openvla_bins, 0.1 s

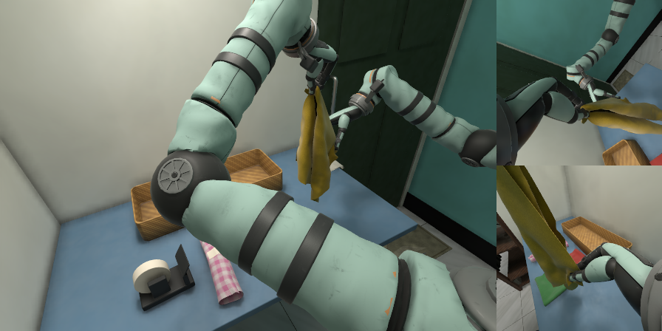R 223 -52 677, -18 96 -20, -86 -5 51, 0, tips 13 34 106, 18 41 105, 4 40 107. L 141 -160 541, 4 59 80, -84 45 -29, 0, tips 12 -31 105, 17 -40 105, 3 -39 106. Base. Camera 1370, -8 -83 -56

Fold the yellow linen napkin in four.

131 123 129 135 129 125 0 128 128 128 128 128 128 128 128 128 125 129 128 128 127 127 0 128 128 128 128 128 128 128 128 128 128 128 128
